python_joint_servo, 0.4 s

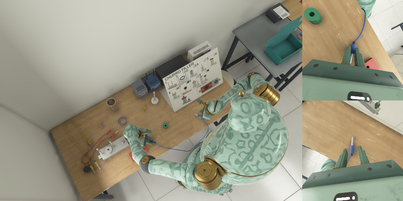R joints 22 43 -73 129 45 -97 85, 269 -134 47, 29 12 -95, 37 -93 0, 32. L joints 63 28 -96 51 138 -97 -104, 414 217 18, -49 -27 -83, -49 87 1, 13. Torso joints 459. Base. Camera 116 445 1624, 28 -26 -92, -77 -64 -5
right.servo_j([0.391, 0.759, -1.279, 2.254, 0.786, -1.693, 1.491])
right.gripper.move(0.032)
left.servo_j([1.099, 0.483, -1.669, 0.896, 2.401, -1.685, -1.807])
left.gripper.move(0.013)
torso.move(0.459)
base.move(0.000, 0.000, 0.000)

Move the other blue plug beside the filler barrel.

right.servo_j([0.350, 0.687, -1.256, 2.228, 0.807, -1.847, 1.746])
left.servo_j([1.098, 0.482, -1.669, 0.894, 2.401, -1.685, -1.808])
left.gripper.move(0.000)
